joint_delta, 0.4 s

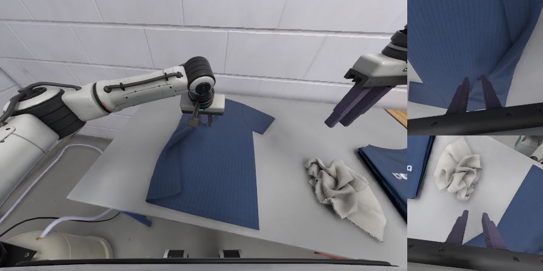R joints 124 66 -107 97 -75 102 -155, 434 -381 1031, 0 0 -100, -10 99 0, 35. L joints 85 13 -82 90 63 -87 69, 552 -7 916, 41 -6 -91, 11 99 -2, 28. Torso joints 321. Base. Head 0 48. Camera 149 0 1288, 67 0 -74, 0 -100 0

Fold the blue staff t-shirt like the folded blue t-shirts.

R500500500500500500500500 L495570512622575429591500 B500500500
